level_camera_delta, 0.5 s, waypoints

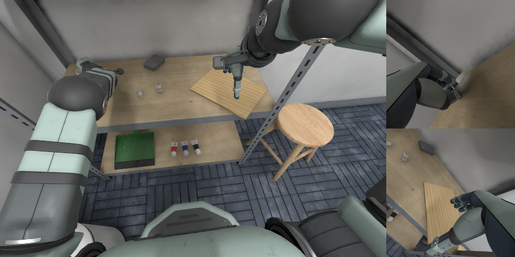R 100 282 334, 0 100 0, -12 0 99, 81, tips 13 -10 103, 18 89 104, 3 90 105, -11 90 102. L -433 444 585, -40 82 41, 58 57 -58, 2, tips 14 -32 103, 19 -47 106, 4 -46 105, -10 -50 102. Camera 480, 0 83 55, 100 0 0

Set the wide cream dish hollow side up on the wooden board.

R501500499500500500500 L584442475500526500498t503471483i497522489m500509495r500505498
